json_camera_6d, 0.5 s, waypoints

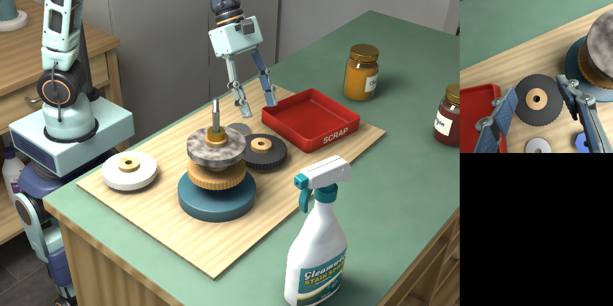R 62 -111 1280, 32 93 20, -77 37 -52, 63. Base. Camera 842, 0 -80 -59
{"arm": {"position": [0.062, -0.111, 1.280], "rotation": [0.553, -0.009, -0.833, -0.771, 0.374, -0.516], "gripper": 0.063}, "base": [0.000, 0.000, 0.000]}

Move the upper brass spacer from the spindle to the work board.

{"arm": {"position": [0.001, -0.162, 1.138], "rotation": [0.425, 0.048, -0.904, -0.872, 0.288, -0.395], "gripper": 0.053}, "base": [0.000, 0.000, 0.000]}
